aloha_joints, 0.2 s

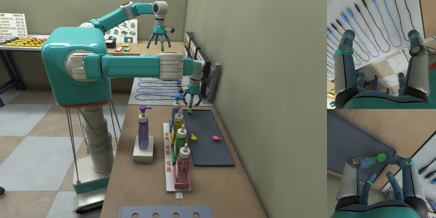R joints 90 48 -95 78 101 -71 -13, 546 -231 73, 0 0 -100, 52 85 0, 38, tips 0 -26 123, 26 0 123, 0 26 123, -26 0 123. L joints 105 49 -74 91 -70 97 -25, 463 139 293, 0 0 -100, 0 -100 0, 126, tips 0 73 123, 73 0 123, 0 -73 123, -73 0 123. Torso joints 412. Base. Camera 118 -954 602, 28 77 -57, 95 -31 5
[1.841, 0.858, -1.299, 1.583, -1.214, 1.689, -0.430, 1.00, 0.000, 0.073, 0.123, 0.073, 0.000, 0.123, 0.000, -0.073, 0.123, -0.073, 0.000, 0.123, 1.571, 0.837, -1.661, 1.366, 1.770, -1.239, -0.226, 0.30, 0.000, -0.026, 0.123, 0.026, 0.000, 0.123, 0.000, 0.026, 0.123, -0.026, 0.000, 0.123, 0.412, 0.000, 0.000, 0.000]

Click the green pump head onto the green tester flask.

[1.841, 0.858, -1.299, 1.582, -1.214, 1.690, -0.430, 1.00, 0.000, 0.073, 0.123, 0.073, 0.000, 0.123, 0.000, -0.073, 0.123, -0.073, 0.000, 0.123, 1.558, 0.825, -1.698, 1.364, 1.769, -1.193, -0.224, 0.30, 0.000, -0.026, 0.123, 0.026, 0.000, 0.123, 0.000, 0.025, 0.123, -0.026, 0.000, 0.123, 0.412, 0.000, 0.000, 0.000]
